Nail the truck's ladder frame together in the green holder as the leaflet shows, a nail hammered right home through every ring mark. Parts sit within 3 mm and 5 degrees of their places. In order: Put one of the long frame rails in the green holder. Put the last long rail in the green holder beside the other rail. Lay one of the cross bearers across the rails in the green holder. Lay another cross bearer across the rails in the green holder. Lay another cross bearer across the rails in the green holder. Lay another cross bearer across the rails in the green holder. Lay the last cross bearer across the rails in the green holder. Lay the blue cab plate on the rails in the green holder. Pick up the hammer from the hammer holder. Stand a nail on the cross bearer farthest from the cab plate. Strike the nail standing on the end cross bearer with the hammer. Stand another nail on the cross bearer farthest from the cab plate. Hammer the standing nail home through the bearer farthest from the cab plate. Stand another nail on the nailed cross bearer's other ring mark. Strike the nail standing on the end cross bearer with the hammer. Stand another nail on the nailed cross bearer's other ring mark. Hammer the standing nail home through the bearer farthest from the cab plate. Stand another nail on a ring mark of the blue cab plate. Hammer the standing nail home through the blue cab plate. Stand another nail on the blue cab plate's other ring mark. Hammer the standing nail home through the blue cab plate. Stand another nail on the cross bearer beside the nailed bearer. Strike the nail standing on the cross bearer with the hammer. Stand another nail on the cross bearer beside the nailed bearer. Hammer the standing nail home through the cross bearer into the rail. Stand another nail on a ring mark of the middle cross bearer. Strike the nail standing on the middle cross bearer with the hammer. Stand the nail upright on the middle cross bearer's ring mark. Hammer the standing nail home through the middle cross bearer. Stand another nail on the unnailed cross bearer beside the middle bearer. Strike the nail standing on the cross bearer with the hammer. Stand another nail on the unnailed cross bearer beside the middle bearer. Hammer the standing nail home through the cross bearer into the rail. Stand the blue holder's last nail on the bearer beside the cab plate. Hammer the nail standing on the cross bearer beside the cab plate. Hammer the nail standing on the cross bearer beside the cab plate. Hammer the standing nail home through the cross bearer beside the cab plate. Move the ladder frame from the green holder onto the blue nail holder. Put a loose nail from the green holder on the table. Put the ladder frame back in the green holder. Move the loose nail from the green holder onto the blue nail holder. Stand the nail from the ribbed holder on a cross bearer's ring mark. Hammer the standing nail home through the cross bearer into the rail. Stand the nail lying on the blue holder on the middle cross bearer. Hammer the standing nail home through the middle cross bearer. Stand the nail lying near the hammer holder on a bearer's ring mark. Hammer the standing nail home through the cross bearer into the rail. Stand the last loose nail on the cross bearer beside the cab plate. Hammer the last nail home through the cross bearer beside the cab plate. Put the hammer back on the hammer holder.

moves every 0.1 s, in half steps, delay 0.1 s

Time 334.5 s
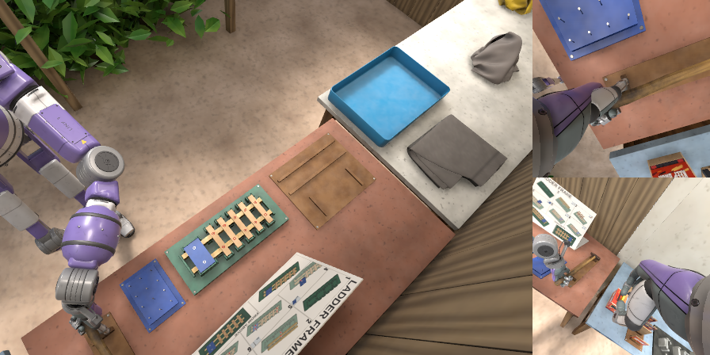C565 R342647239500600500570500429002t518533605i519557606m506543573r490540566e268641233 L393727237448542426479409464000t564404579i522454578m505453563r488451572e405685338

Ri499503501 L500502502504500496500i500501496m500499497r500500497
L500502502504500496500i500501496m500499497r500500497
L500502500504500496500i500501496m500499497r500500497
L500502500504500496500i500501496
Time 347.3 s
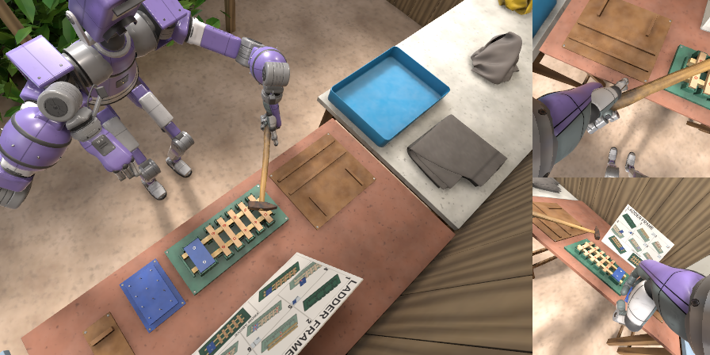C565 R424686338499600500575501434003t518533606i518560607m506543574r490540567e355682321 L506720393434570473426433507000t564404579i522462564m505457553r488460553e500708470

R500508500500500498500e506516497 L500504500e503524492
R500500500
hold
hold
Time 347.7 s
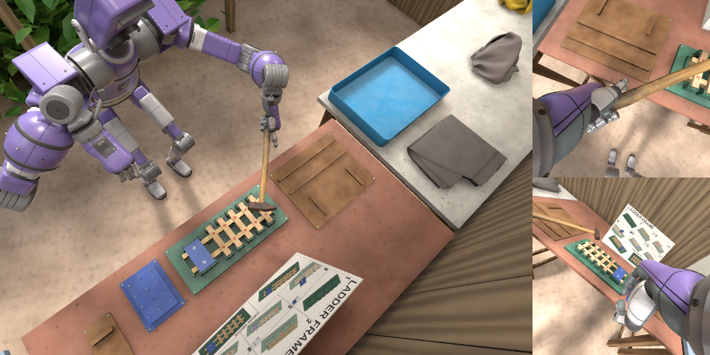C565 R424686338500600500575500434003t518533606i518560607m506543574r490540567e356684321 L506721392435571472425434507000t564404579i522462564m505457553r488460552e500711469

hold
hold
R500504502502500500500
R504508504508502497500
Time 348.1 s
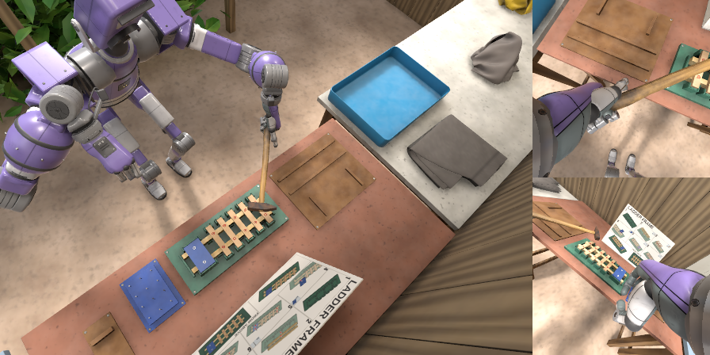C565 R424687338500600501575500434003t518533606i518560607m506543574r490540567e355684321 L506721392435571472425434507000t564404579i522462564m505457553r488460552e500711469

R507512509517506494500
R509518513525508491500
R510522519534510486500e467516506
R513524526544516483500e459518508
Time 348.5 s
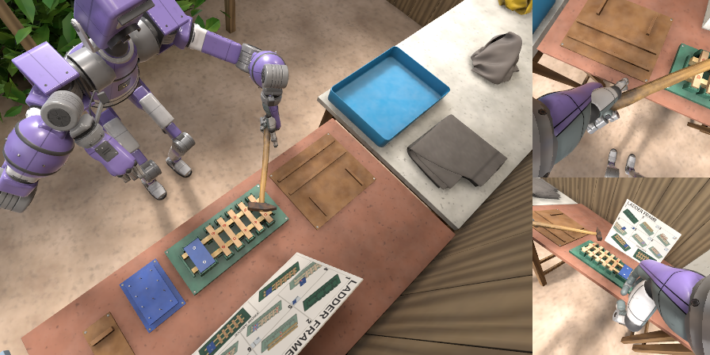C565 R426690342507598518572507431003t518533606i518560607m506543574r490540567e352687322 L506721393435571472425434507000t564404579i522462564m505457553r488460552e500711469

R515524530552522482500e455516511
R517520532562526481500e450518515
R517514532570532482500e442512518
R515506530578540482500e442512520
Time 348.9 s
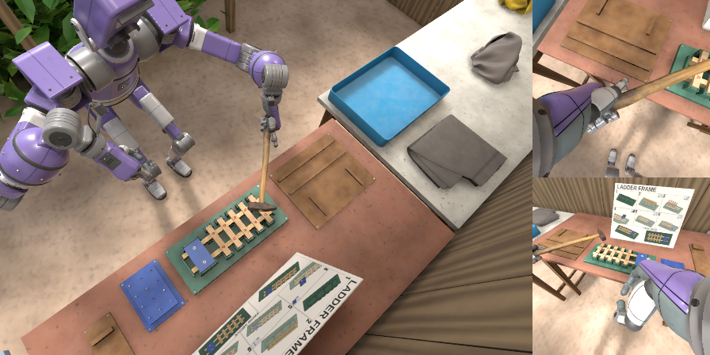C565 R430694350527578556560532427003t518533606i518560607m506543574r490540567e341691324 L506721393435571472425434507000t564404579i522462564m505457553r488460552e500710469

R515494526584546483500e439506524
R518484518592550486500e439496525
R520478504600556489500
R520472486605560493500
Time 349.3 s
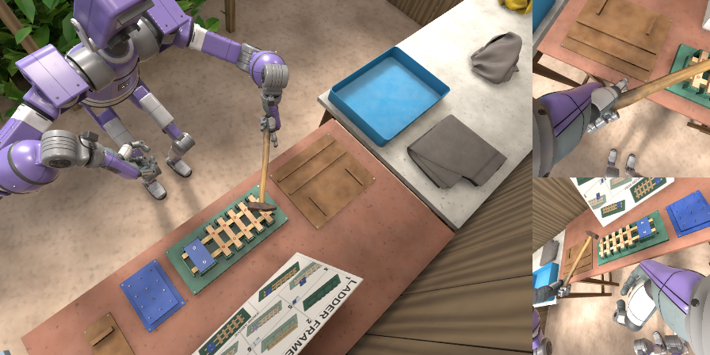C565 R435689355559526576539574445003t518533606i518560607m506543574r490540567e328690330 L506721393435571472425434507000t564404579i522462564m505457553r488460552e500711469

R520468468607564496500
R522472450611568498500
R519478434611570498500
R515488419611570500500e474442521 Le499502506
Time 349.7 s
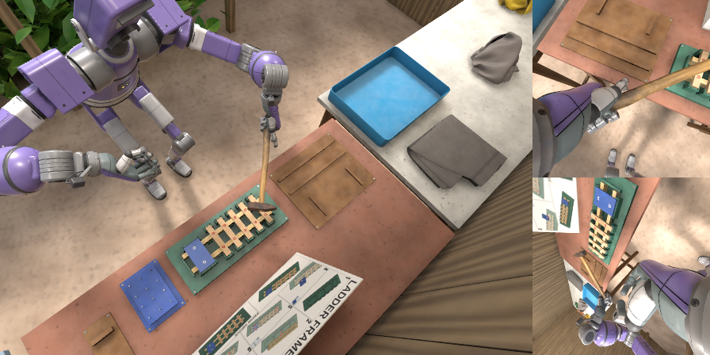C565 R441681343590475536526597502003t518533606i518560607m506543574r490540567e318681335 L506721393435571472425434507000t564404579i522462564m505457553r488460552e500711469

R512500411611570498500e486432517
R508514404609572498500
R501526403601570497500
R494538407593568494500
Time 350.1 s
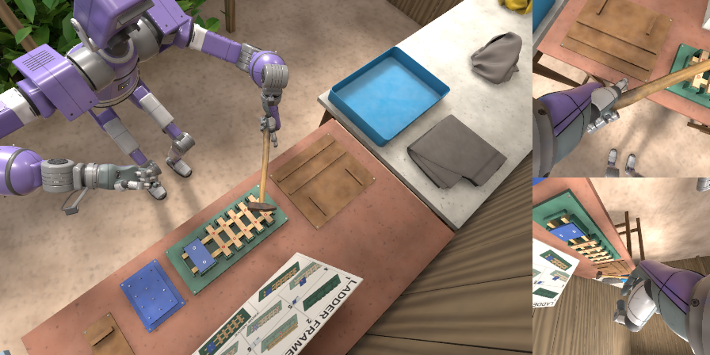C565 R443684320589475463543571556003t518533606i518560607m506543574r490540567e318666338 L506721393435571472425434507000t564404579i522462564m505457553r488460552e500710469

R489546414585568491500
R484554422580568489500e539442494
R481558434570564488500e543450491
R480556445558558488500e545458489
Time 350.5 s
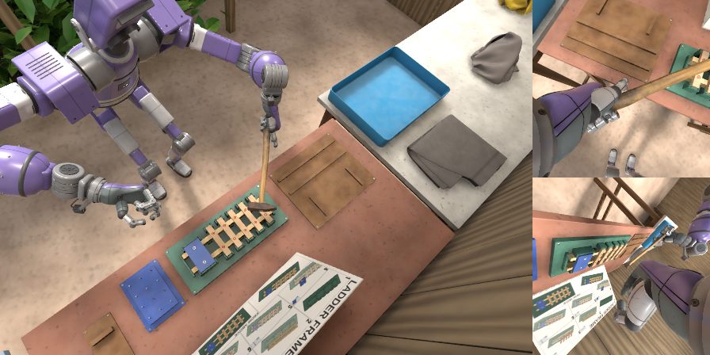C565 R439696301558506419577530557003t518533606i518560607m506543574r490540567e325655336 L506721393435571472425434507000t564404579i522462564m505457553r488460552e500710469

R479554455550554487500e547466489
R478550465542550486500e545472489
R477546473534544488500e543478491
R480538482525536491500e537482492
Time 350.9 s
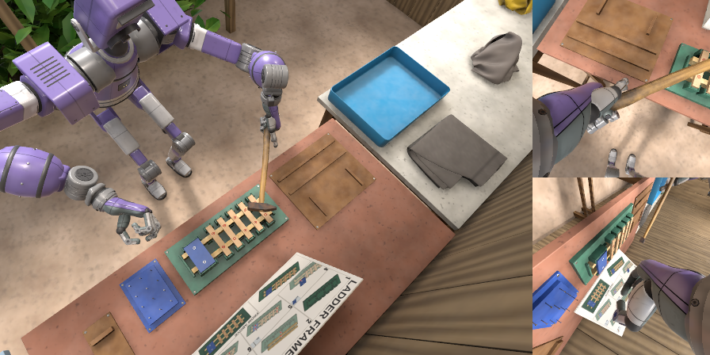C565 R433708293527530409595508531003t518533606i518560607m506543574r490540567e335649334 L506721392435571472425434507000t564404579i522462564m505457553r488460552e500710469

R483534486521530492500e533490492
R487524491515524494500e527492493
R491518493508516497500e519496494
R496508498504508498500e510498497
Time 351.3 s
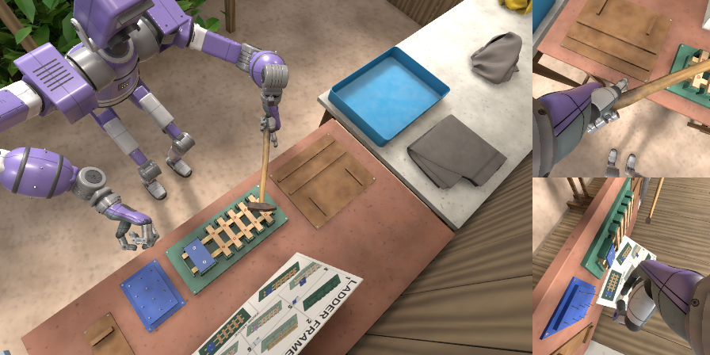C565 R430714290512540409599501513003t518533606i518560607m506543574r490540567e340647333 L506721392435571472425434507000t564404579i522462564m505457553r488460552e500710469

R498502500e504498500
hold
hold
R500500500
R502508498 L508498499496502500500
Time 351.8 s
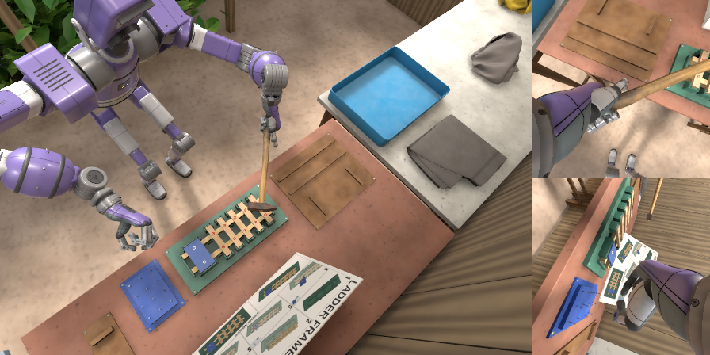C565 R429714290511541409599500512003t518533606i518560607m506543574r490540567e341647333 L506721393435571472425434507000t564404579i522462564m505457553r488460552e500710469

R509528495 L528500499496506500500e508482501
R515550492 L551504496496512500500e514464502
R516570486 L575504494496516500500e519446494
R514576479500498500500 L589504492496518500500e518438480
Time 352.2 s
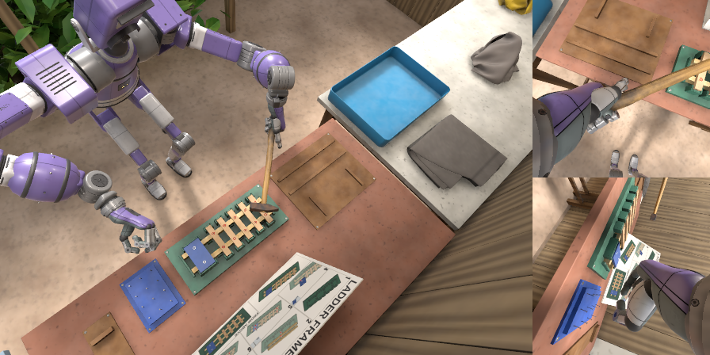C565 R432722289511541409599500512003t518533606i518560607m506543574r490540567e346653328 L514722392433571477426433512000t564404579i522462564m505457553r488460552e502703468

R508562481 L591504494496518498500e512450463
R504540486 L581504495496516498500e505462452
R501516492 L557502496496512498500e501472458
R500504498 L537500496496508498500e499478470
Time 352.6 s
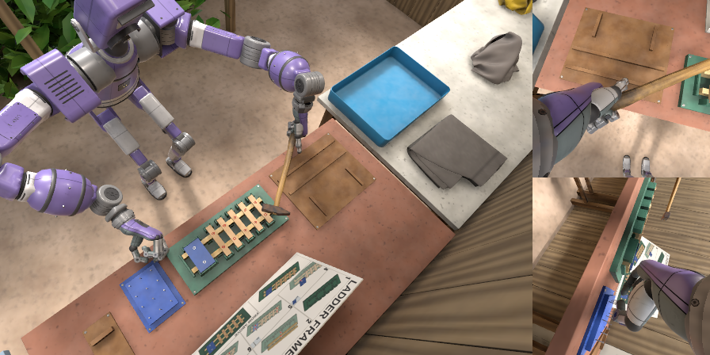C565 R433733285511541409599500513003t518533606i518560607m506543574r490540567e350660325 L532723391430570487429433520000t564404579i522462564m505457553r488460552e503694459

L518500498e502490486
Le502498500
hold
hold
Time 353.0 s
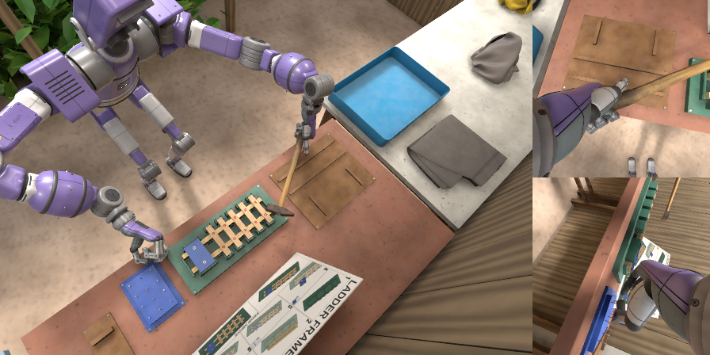C565 R433733285512541409599500513003t518533606i518560607m506543574r490540567e350659325 L535723391431571489429434522000t564404579i522462564m505457553r488460552e503692456

R501506488
R502510478
R501512474
R501510476
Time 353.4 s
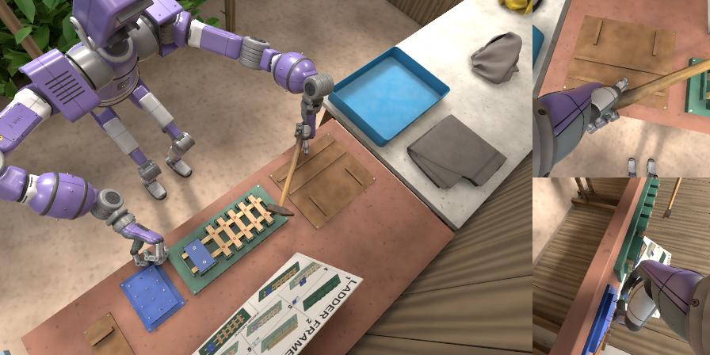C565 R434735282512541409599500513003t518533606i518560607m506543574r490540567e351661324 L535723391431571489428434522000t564404579i522462564m505457553r488460552e503692457

R500506486
hold
R500500500
Rt500503500i500498500
Rt500505500i501496500
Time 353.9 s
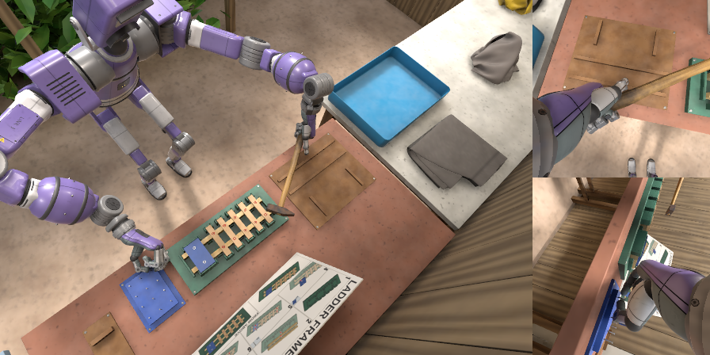C565 R434736279512541409599500513003t518533606i518560607m506543574r490540567e352662324 L535723391431571489428434522000t564404579i522462564m505457553r488460552e503692457

Ri501496500
Ri501495500
Ri500496500
Rt500501500i500496500
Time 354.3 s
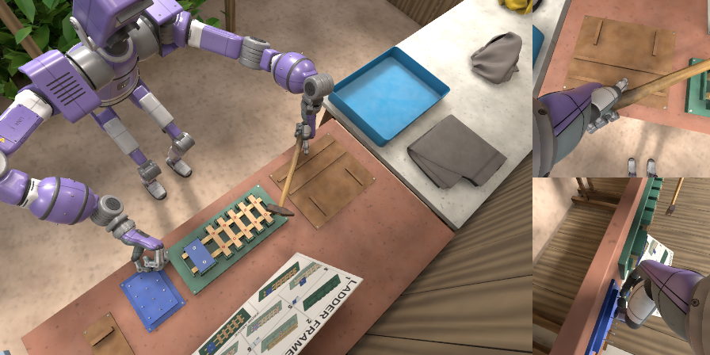C565 R434736279512541409599500513000t518538606i519555608m506543574r490540567e352662324 L535723391431571489428434522000t564404579i522462564m505457553r488460552e503692457

Rt500502500i500496500
Rt500503500
Rt500504500
Rt500501499i500499499m500500499r500500499
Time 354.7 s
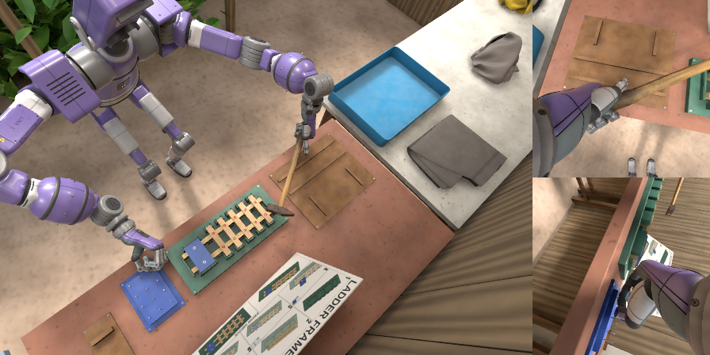C565 R434736279512541409599500513000t518540607i519552608m506543574r490540567e351662324 L535723391431571489428434522000t564404579i522462564m505457553r488460552e503692457

Rt500503498i501497498m500500497r500500497
hold
Ri501496498m500500497r500500497
Rm500500497r500500497
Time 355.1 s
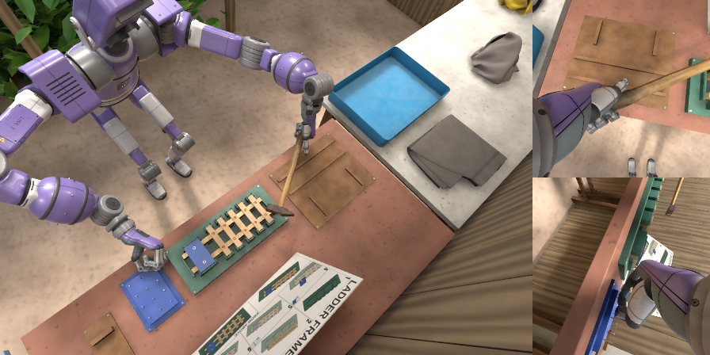C565 R434736279512541409599500513000t518540606i520551607m506543572r490540564e351662324 L535723391431571489428434522000t564404579i522462564m505457553r488460552e503692457

Rm500500497r500500497
Rm500500497r500500497
Rt500504498m500500497r500500497
hold
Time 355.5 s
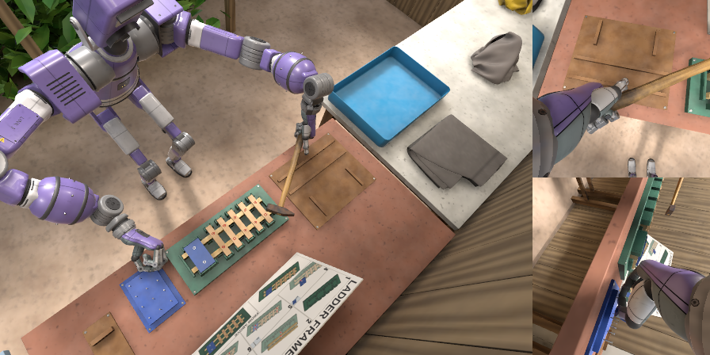C565 R434736279512541409599500513000t518540606i520551607m507543568r490540560e351662324 L535723391431571489428434522000t564404579i522462564m505457553r488460552e503692457

Rm500501498r500501498
hold
hold
R500500500m500500499r500501499
R500496502
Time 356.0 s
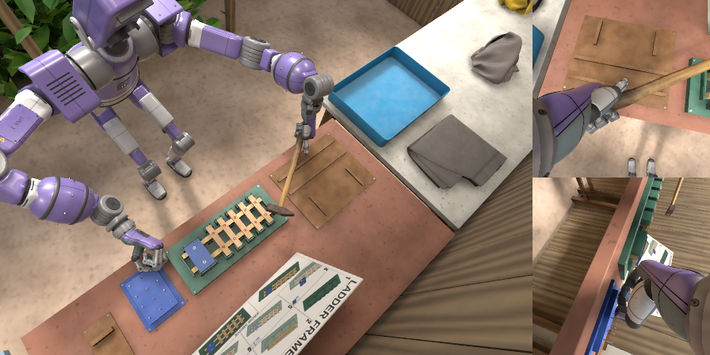C565 R434736280512541409599500513000t518540606i520551608m507544565r490541558e351662324 L535723391431571489428434522000t564404579i522462564m505457553r488460552e503692457

R500490500
R500488500t501503498i500497498
R500488502t501502499i500498499m500500501r500500501
R500488502m500500502r500500502
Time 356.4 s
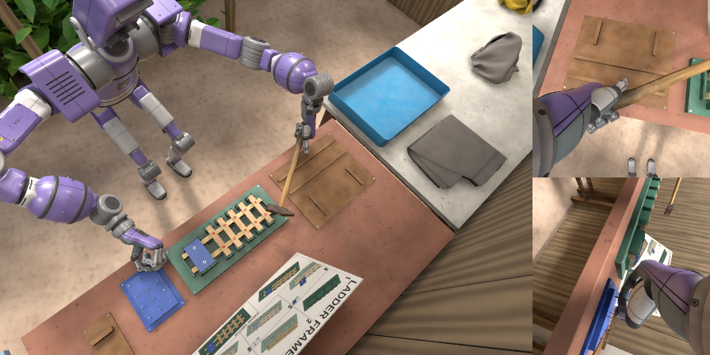C565 R434734280512541409599500513000t518540606i519551608m507544565r490542557e351660324 L535723391431571489428434522000t564404579i522462564m505457553r488460552e503692457

R500488500
Rm500500502r500499502
R498498500
hold
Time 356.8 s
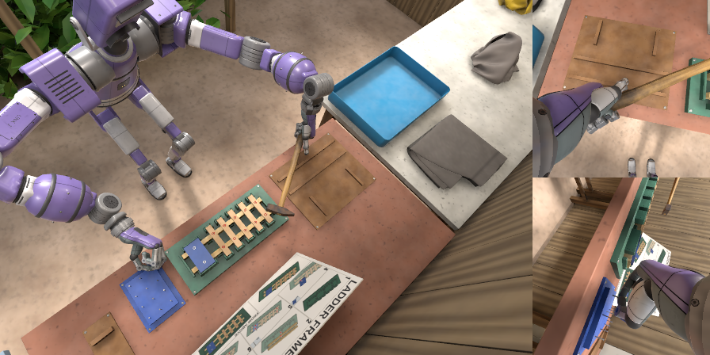C565 R434732280512541409599500513000t518540606i519551608m507544567r490541560e350660325 L535723391431571489428434522000t564404579i522462564m505457553r488460552e503692457

hold
R500478500
R504458500
R517450506
R537456510500498500500 Lr500499498
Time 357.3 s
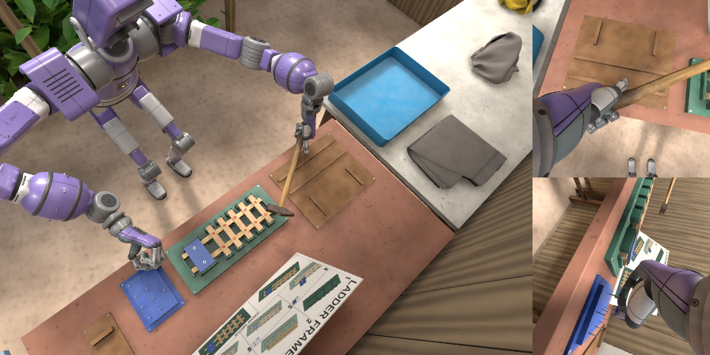C565 R435727280512541409599500513000t518540606i519551608m507544567r490541560e349655326 L535723391431571489428434522000t564404579i522462564m505457553r488460552e503692457

R563468515500496500500
R584480519500494500500e578476503
R594486524500492500500e580490501
R596486525500492500500e567512495 L502498500
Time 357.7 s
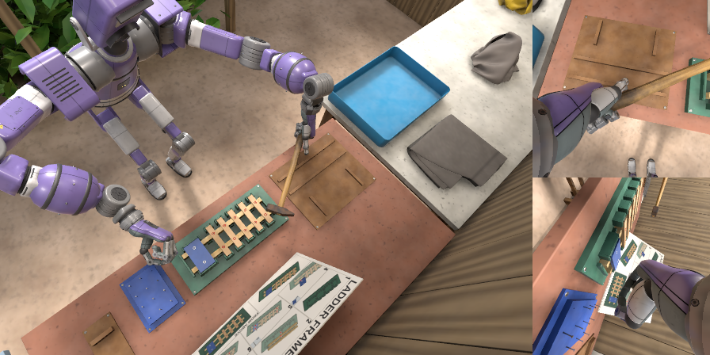C565 R450721283515541410599500516000t518540606i519551608m507544567r490541560e364651327 L535723391431571489428434522000t564404579i522462564m505458553r488460552e503693457

R594488524500492500500e555524492
R594490524500492498500e553532492
R594488524500490498500e553534494
R596486525500490500500t500503499i500497499e555536496
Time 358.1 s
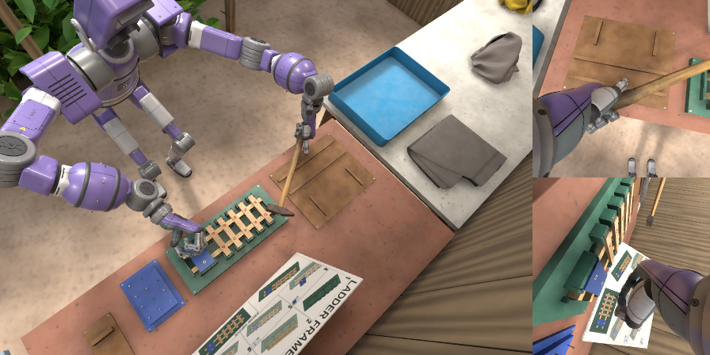C565 R470718289520541411598500522000t518540606i519551608m507544567r490541560e376656326 L535723391431571489428434522000t564404579i522462564m505458553r488460552e503693457

R596486525498492500500t500503498m500500499r500501499e557542498
R590490522500492500500t501504498i501496498m500500498e558542502
R584490521500492498500r500501498e550544503
R578488521498492498500e540574498 Le501502506
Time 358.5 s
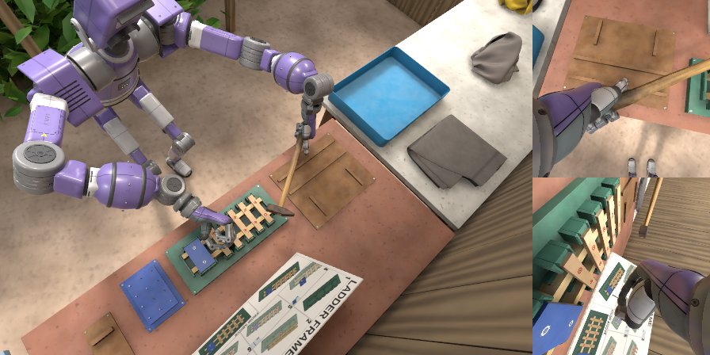C565 R491716294525541412596500527000t518540606i519551608m507544566r490542559e389665326 L536723391431571489428434522000t564404579i522462564m505458553r488460552e503692457

R561492517498494500500m500500499e523606492
R538496506500496500500e509612495
Re500578498
hold
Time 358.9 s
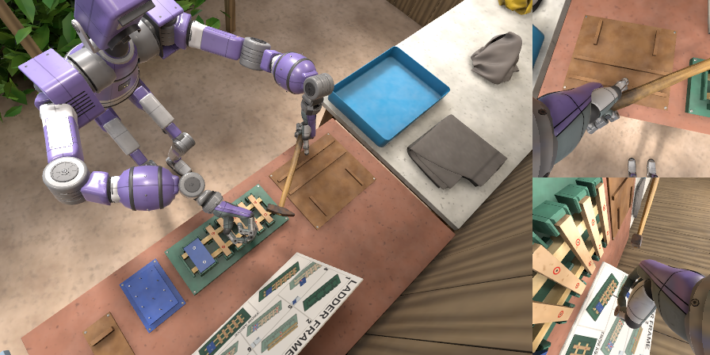C565 R502714297528542413595500531000t518540606i520551608m507544565r490542558e392684326 L536723391431571489428434522000t564404579i522462564m505458553r488460552e503692457

R498500500i500497498
Rt500503499i500498499
R498500500m500500502r500500501
R480498498r500499502e481488494
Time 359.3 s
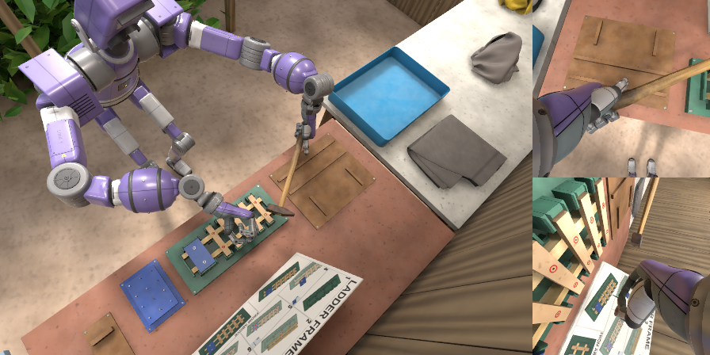C565 R502714297528541413595500531000t518540607i519551608m507544565r490542558e392685326 L536723391431571489428434522000t564404579i522462564m505458553r488460552e503693457

R454494495m500500502e457472485
R427492490e432466480
R411494488500500500500
R403488487
